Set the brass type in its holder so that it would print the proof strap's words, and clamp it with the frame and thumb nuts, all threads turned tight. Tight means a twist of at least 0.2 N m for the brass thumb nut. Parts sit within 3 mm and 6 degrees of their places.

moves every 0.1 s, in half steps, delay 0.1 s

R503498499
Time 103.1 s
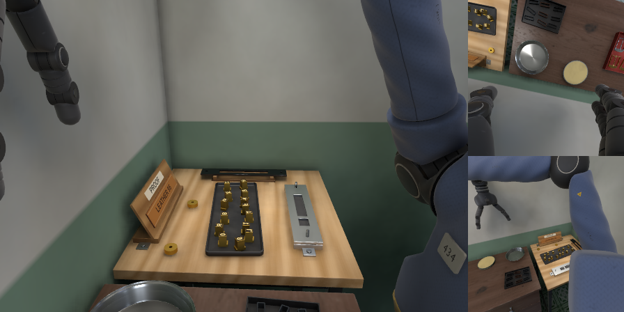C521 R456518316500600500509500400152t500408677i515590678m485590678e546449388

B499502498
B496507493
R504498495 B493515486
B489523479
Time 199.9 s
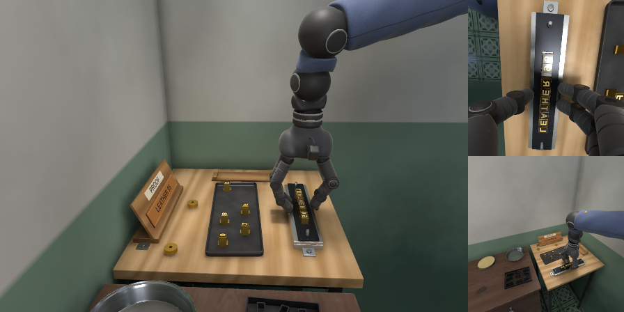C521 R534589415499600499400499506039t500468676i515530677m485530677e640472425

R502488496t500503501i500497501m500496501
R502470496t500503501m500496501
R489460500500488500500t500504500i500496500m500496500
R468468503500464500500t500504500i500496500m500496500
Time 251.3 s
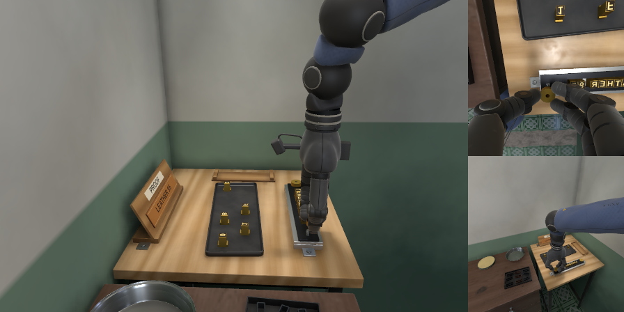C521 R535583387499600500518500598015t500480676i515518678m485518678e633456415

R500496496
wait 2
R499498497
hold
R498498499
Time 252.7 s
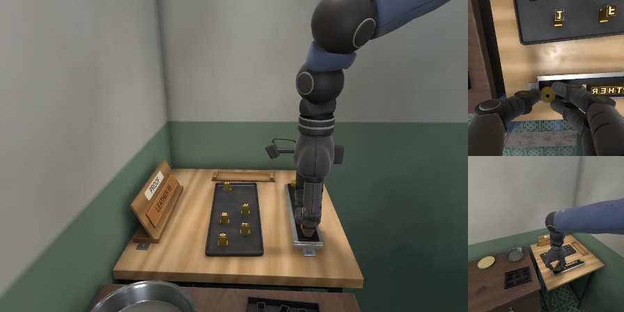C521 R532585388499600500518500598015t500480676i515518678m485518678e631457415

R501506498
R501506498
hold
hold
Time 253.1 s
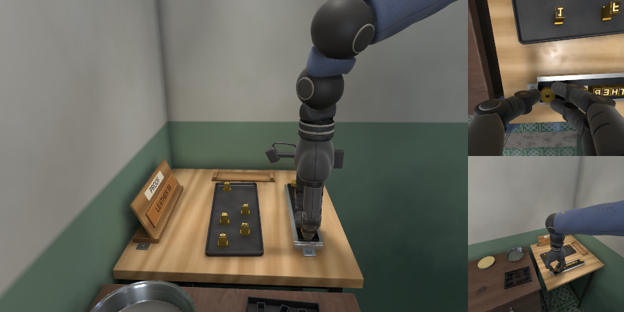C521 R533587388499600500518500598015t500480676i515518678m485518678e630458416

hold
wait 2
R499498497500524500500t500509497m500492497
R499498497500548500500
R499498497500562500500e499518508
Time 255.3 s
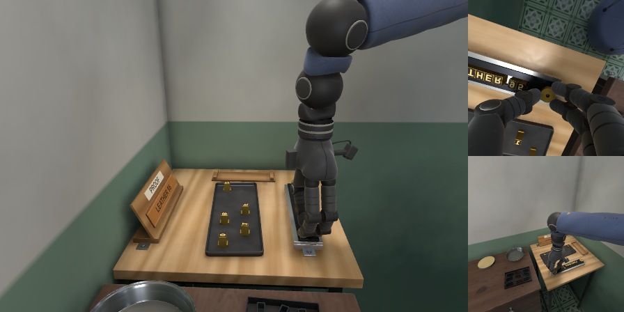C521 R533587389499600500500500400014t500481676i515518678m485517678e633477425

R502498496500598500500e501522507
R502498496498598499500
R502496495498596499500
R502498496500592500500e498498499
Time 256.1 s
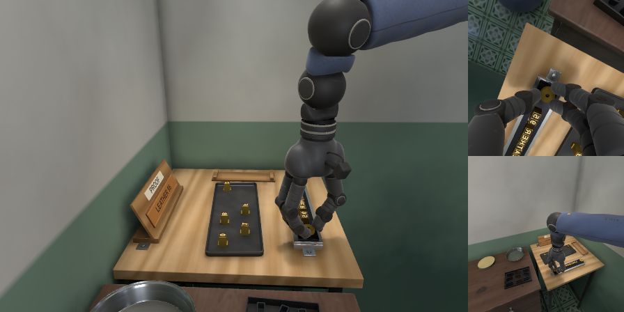C521 R533587388499600500403500477013t500481676i515517678m485516677e633479425

R498496495500566500500t500506498i500497499m500497499e497454483
R500494496t500501500i500499500m500499500
R499492497500494500500t500499500i500501500m500501500e502486496
R501494498500452500500t500498500i500503500m500503500e502488496
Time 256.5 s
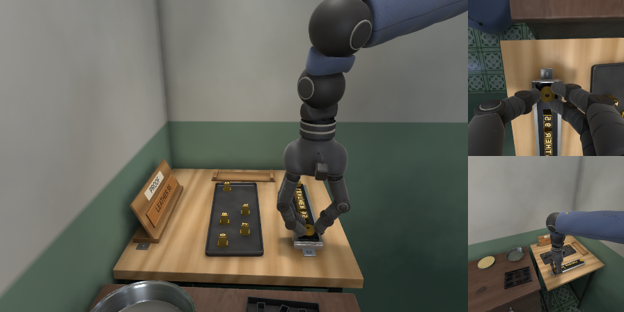C521 R533587388500600500401500512015t500480677i515518678m485517678e632471422

R501492498500422500500t500497500i500504500m500504500
R501494498500408500500m500503500e501484494
R498496499499404502500m500502500
R498498499500402500500m500502500e499482493
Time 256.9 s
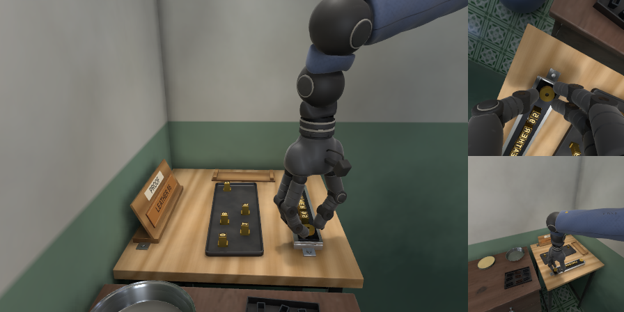C521 R533586388500600500409500459021t500477677i515521678m485520678e632468421

R500498500502402501500i500501500
R499496497502402501500e496480489
R499498497500400500500
R499496497500400500500m500501500e494480489
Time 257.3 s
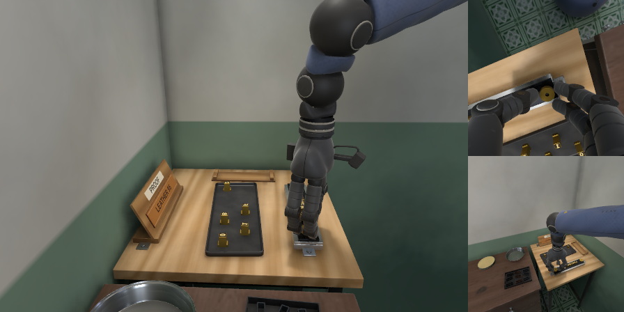C521 R533586389500600500469500405023t500477677i515522678m485522678e631463418

R498496499502400501500
R499496497501400503500e495478487
R499496497500400500500
R499496497500400500500
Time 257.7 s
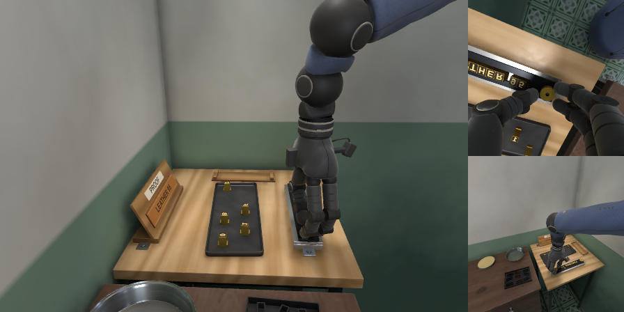C521 R533586389500600500532500405023t500477677i515522678m485522678e631459416

R498498495502400501500e493480486
R500498496501400503500
R500496496500400500500e492474483
R500496496500400500500
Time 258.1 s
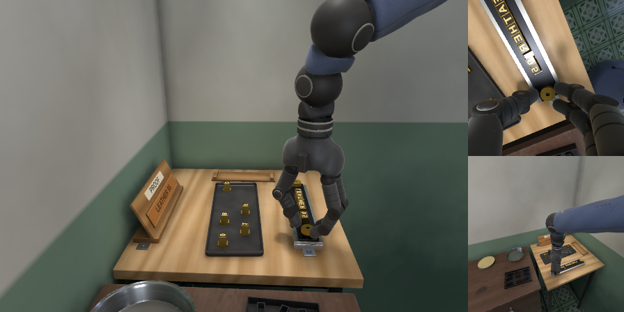C521 R532586389500600500588500452023t500477677i515522678m485522678e630453413

R498496495502400501500e491474481
R500498496501400503500
R502496496500400500500e491476481
R502496496500400500500
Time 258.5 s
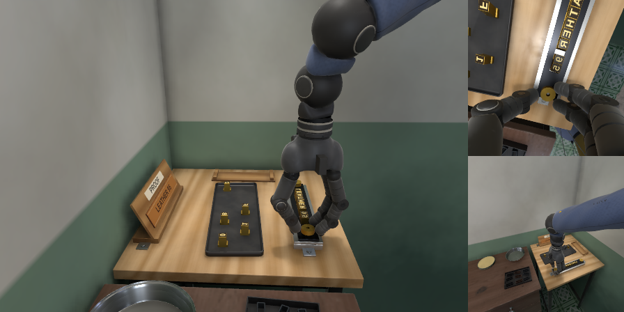C521 R532586388499600500597501524023t500477677i515522678m485522678e628447408

R501498494502400501500e489476480
R502502496501400503500
R502500496499404502500e497498497
R502502496500410500500e506534527
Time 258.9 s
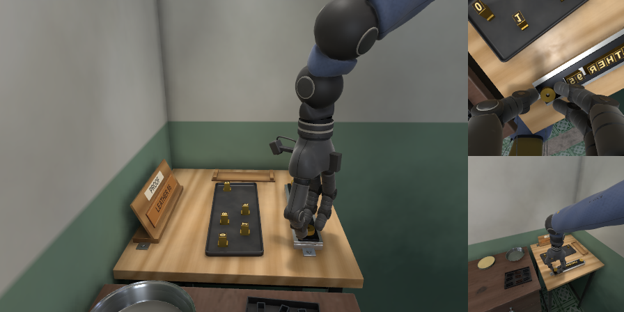C521 R532587388499600500555500583023t500477677i515522678m485522678e626442404

R503500499502432501500t500506499i500495500m500496500e512554542
R503500499e510548535
R502498496500512500500t500506500i500495500m500496500e505536524
R499496497500554500500t500499500i500495500m500496500
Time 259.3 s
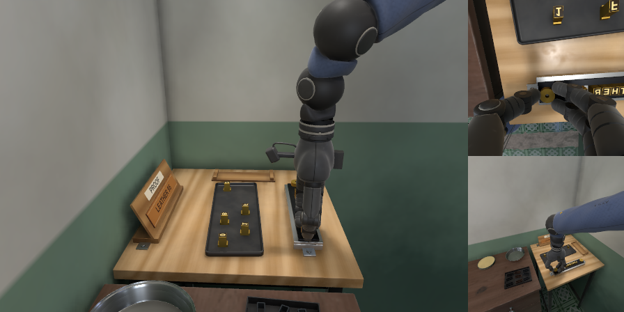C521 R533587388499600500524500597016t500480677i515518678m485519678e628450410

R498498499500582500500i500499500m500499500
R498498499498596499500t500504498i500498499m500498499e501532518
R499498497499600497500t500509497i500497498m500496498
R499498497501600498500t500511496i500496498m500494498
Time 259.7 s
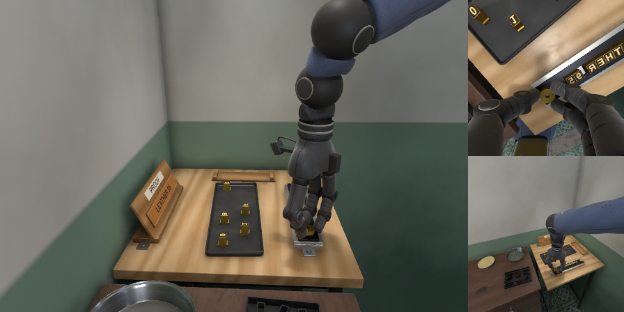C521 R532587388500600500579501561014t500481676i515516678m485519678e629456414

R501498498500600500500i500495498e502526514
R501498498500600500500t500508497
R501498498500600500500m500494498
R501498498500598500500
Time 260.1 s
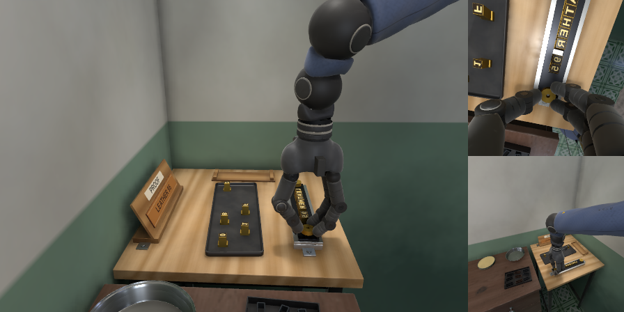C521 R532587389499600500600501491013t500482676i515516678m485518678e630461417

R501498498498598499500e501528513
R502498496498600499500
R502498496501600498500
R502498496501600498500e500526511
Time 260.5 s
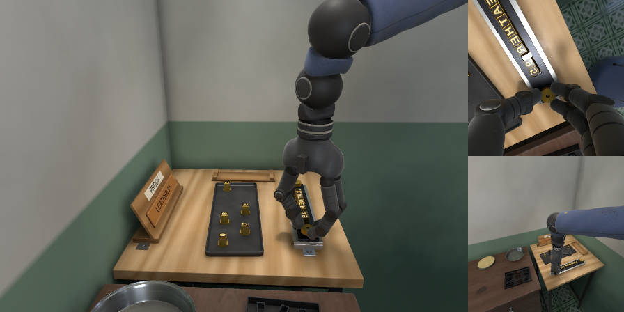C521 R532587389499600500568500427013t500482676i515516677m485518678e631467420

R502498496500600500500
R502498496500600500500e504524511
R502498496498600499500
R500498496498598499500e500524509
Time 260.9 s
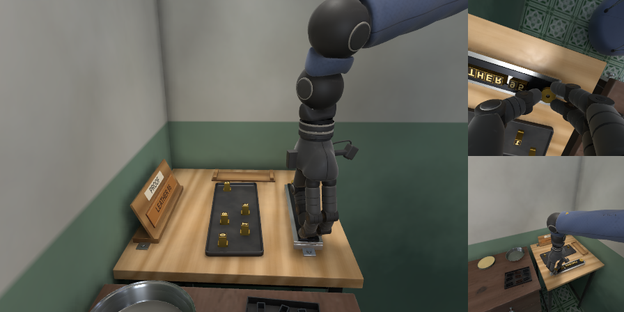C521 R533587389500600500510500400013t500482676i515516677m485518678e632470422

R500498496500596500500
R500498496500596500500
R500498496500596500500e500524509
R500498496500596500500
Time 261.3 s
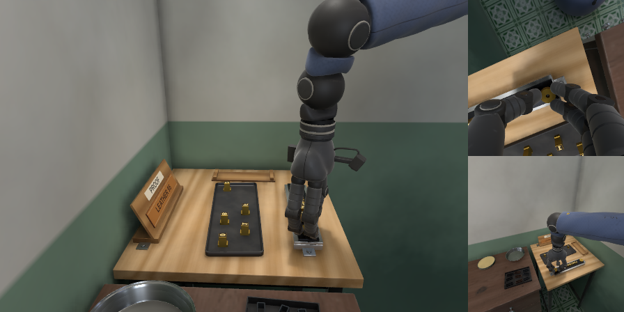C521 R533587389500600500442500419013t500482676i515516677m485518678e633474424

R498498495500596500500e499520506
R498498495498598499500
R497498497500596500500e498498499
R497498497500592500500e497452483
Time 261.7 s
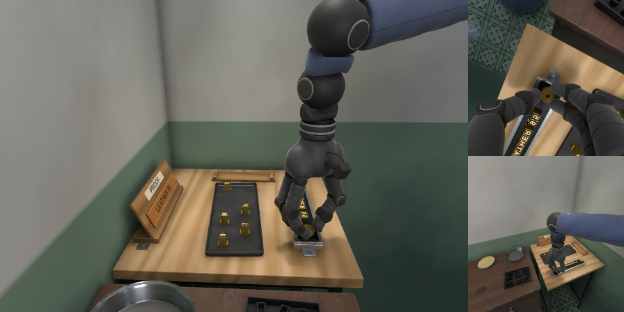C521 R533587388500600500401500485013t500481676i515516677m485518677e632477425

R499498497500570500500e497440477
R499498497500534500500
hold
hold
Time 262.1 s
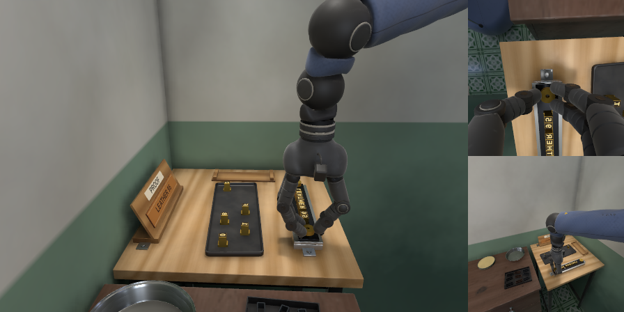C521 R533587388500600500401500517013t500481676i515516677m485517677e632469421

hold
R498496499501496503500t500504499i500498499m500497499
R498494499501486503500t500499500i500499500m500499500
R500492500500456500500t500499500i500502500m500502500e500488496
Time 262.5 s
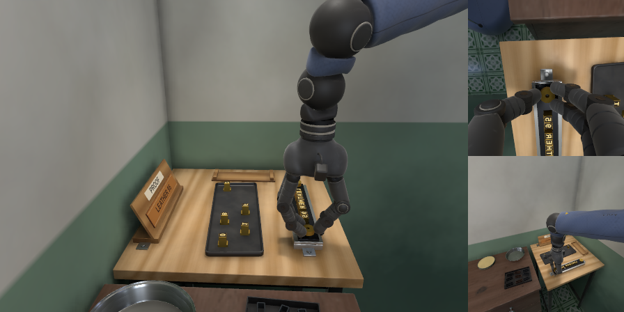C521 R533587388499600500401499515014t500481676i515516677m485517677e632469422

R500492500500426500500t500498500i500503500m500504500e497480492
R501494498502408501500t500498500i500503500e498478490
R501496498502402501500m500502500
R501498498502400501500e496482489
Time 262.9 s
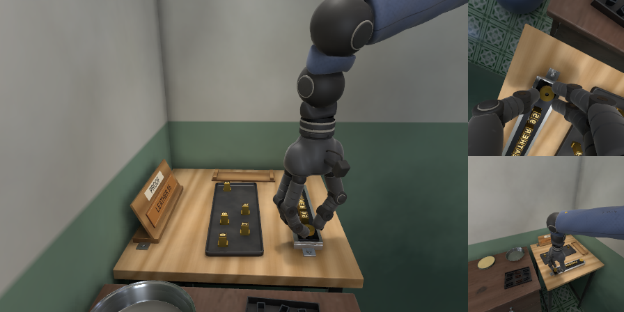C521 R533586389500600500408500461019t500478677i515519678m485521677e632465420

R498496499500400500500t500499500i500502500m500501500
R498496499500400500500i500503500e494480489
R498498499500400500500
R499496497502400501500e494480489
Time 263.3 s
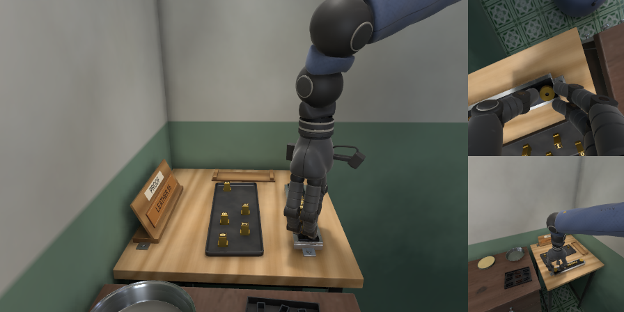C521 R533587389500600500459500409022t500477677i515521678m485521678e631460417

R499496497501400503500
R499496497502400501500e493478486
R499498497500402500500m500501501
R497496497500400500500e490476483
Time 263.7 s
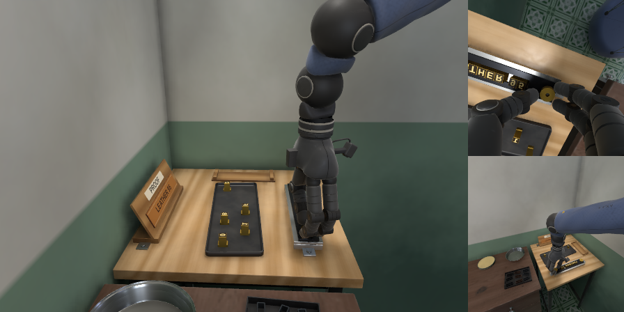C521 R532586389500600500539500408023t500477677i515522678m485522678e630454413

R500498496502400501500
R498496495502400501500e491474481
R500496496500400500500
R500498496500400500500e491476481
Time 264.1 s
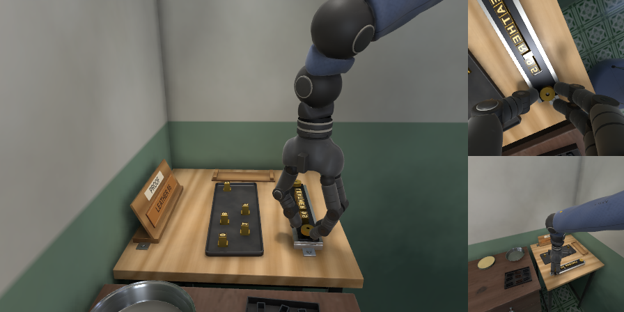C521 R532586389500600500591500459023t500477677i515522678m485523678e628448409

R500496496501400503500
R500496496501400503500e492474479
R502496496500402500500
R500496496500400500500
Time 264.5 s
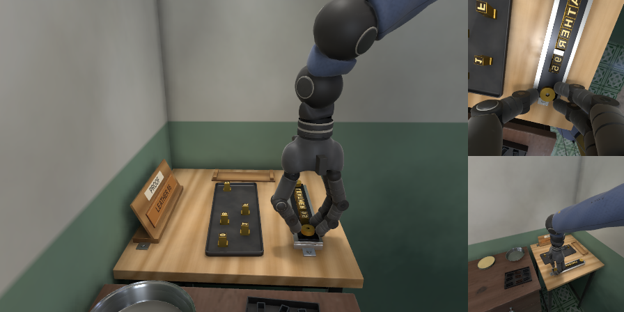C521 R532586388499600500597501522023t500477677i515522678m485523678e626443405

R500500496500400500500e488478477
R502500496502400501500
R502500495501402503500e494494493
R502500495499408502500e509528528
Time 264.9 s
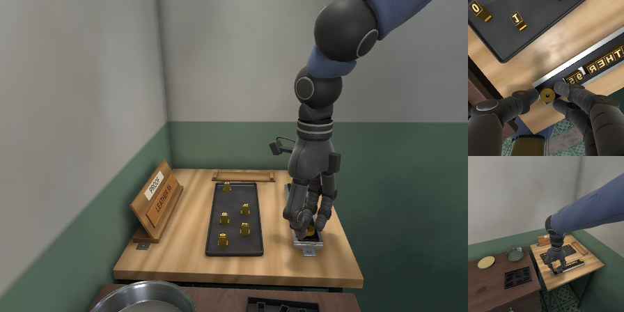C521 R532587388500600500557500582023t500477677i515522678m485523678e624437399

R503502499500428500500t500505500i500496501m500494500e514552546
Re511548540
R499498497500508500500t500505500i500495500m500494499e511548538
R500496496500550500500t500500499i500494500m500497500e512558542
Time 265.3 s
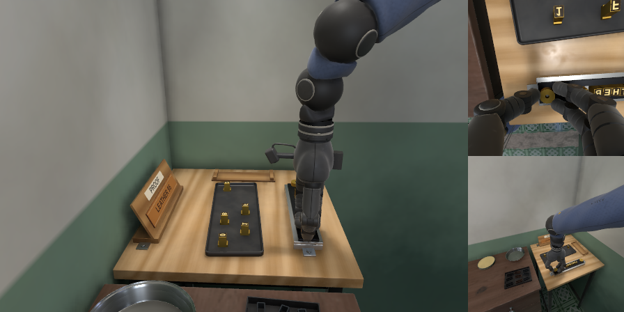C521 R532587388499600500524501597016t500480677i515519678m485519679e627446408

R501498498501580498500t500499499i500494499m500499499
R498498499501596498500t500504499i500498499m500496499
R497498497500600500500t500509498i500498499m500494498
R499498497500600500500t500512497i500496498m500492497
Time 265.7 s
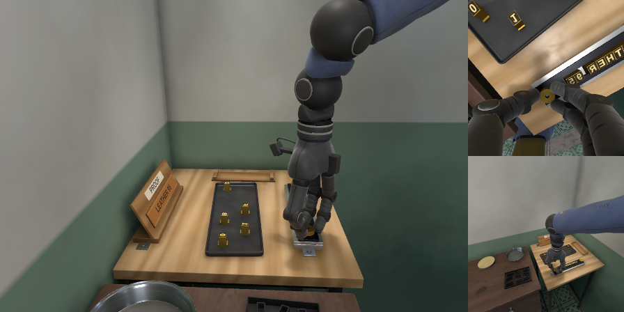C521 R532587388500600500578500562015t500481677i515517678m485519679e629455414

R501498498500600500500i500494498m500491497e503528517
R501498498500600500500i500493497
R501498498500598500500
R501498498498600499500e502530514
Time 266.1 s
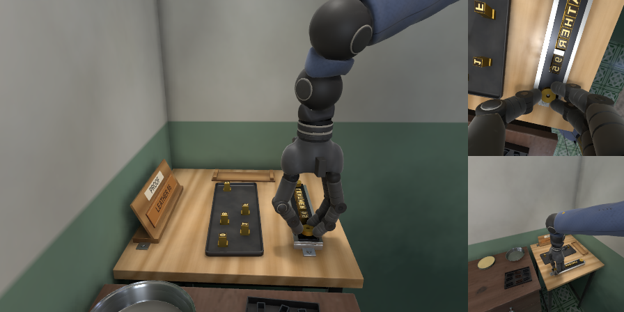C521 R532587388499600500600501503013t500482677i515517678m485518679e630459416

R501498498498600499500
R501498498499600497500
R501498498501600498500e499526513
R502498496500600500500
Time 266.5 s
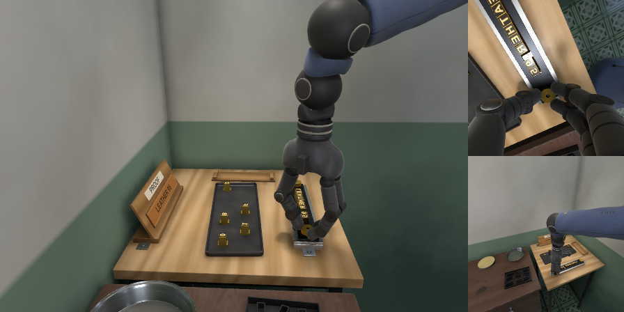C521 R532587389500600500576500435013t500482677i515517678m485518678e631465419

R502498496500600500500e503526512
R502498496498600499500
R502498496498600499500e500524509
R502498496500600500500
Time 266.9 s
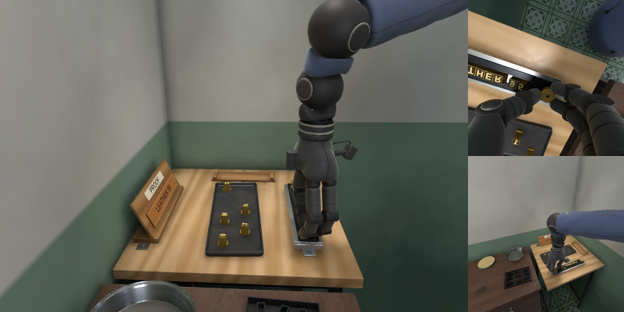C521 R533588389499600500512500401013t500481677i515517678m485518678e632470422

R500498496500598500500
R500498496498596499500e500524509
R500498496498596499500
R500498496500596500500e499520506
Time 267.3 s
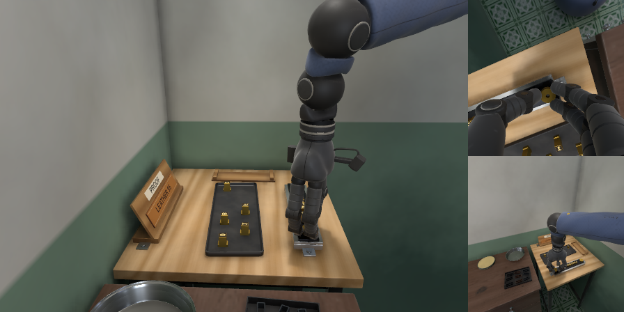C521 R533587389500600500436500423013t500481677i515517678m485518678e633475424

R500498496500596500500
R498498495500596500500
R497498497500596500500e498500499
R497498497500592500500e497464488
